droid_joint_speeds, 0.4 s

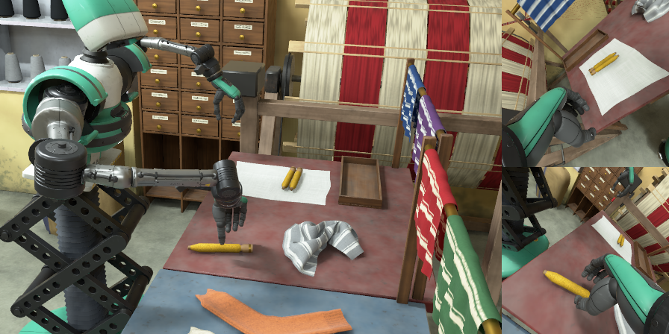R joints 82 74 -82 99 121 -70 -78, 450 -276 856, 0 2 -100, -5 100 2, 40, tips 15 20 124, 21 74 125, 4 75 125, -13 75 122, -28 77 109. L joints 72 106 -57 140 82 -62 36, 380 316 959, -9 1 -100, -99 9 9, 36, tips 15 -21 124, 21 -72 125, 4 -72 125, -13 -73 122, -28 -75 110. Torso joints 211. Base. Camera 598 -1417 1513, -7 92 -39, 100 9 3

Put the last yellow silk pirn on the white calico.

[-0.11, -0.06, -0.03, -0.06, -0.06, 0.04, -0.13, 0.59, 0.000, 0.000, 0.000, 0.000, 0.000, 0.000, 0.000, 0.000, 0.000, 0.000, 0.000, 0.000, 0.000, 0.000, 0.000, 0.00, 0.00, 0.00, 0.00, 0.00, 0.00, 0.00, 0.62, 0.000, 0.000, 0.000, 0.000, 0.000, 0.000, 0.000, 0.000, 0.000, 0.000, 0.000, 0.000, 0.000, 0.000, 0.000, 0.000, 0.000, 0.000, 0.000]
